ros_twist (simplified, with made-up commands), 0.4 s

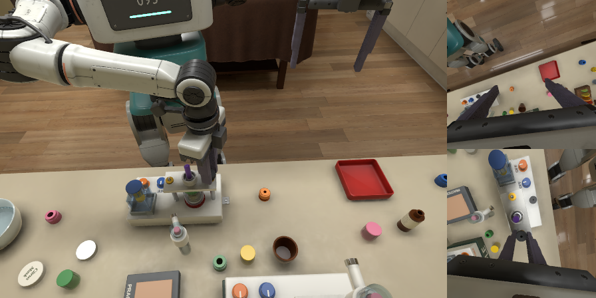R 468 60 168, 0 0 -100, -82 57 0, 26. L 379 361 362, 0 0 -100, 40 92 0, 128. Base. Camera 819 29 663, -64 13 -76, 24 97 -4

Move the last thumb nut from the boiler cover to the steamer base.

right_twist: {linear: {x: -0.046, y: 0.003, z: 0.079}, angular: {x: -0.01, y: 0.01, z: -0.48}}
right_gripper: {position: 0.016}
left_twist: {linear: {x: 0.000, y: 0.000, z: 0.000}, angular: {x: 0.00, y: 0.00, z: 0.00}}
left_gripper: {position: 0.128}
cmd_vel: {linear: {x: 0.000, y: 0.000}, angular: {z: 0.000}}
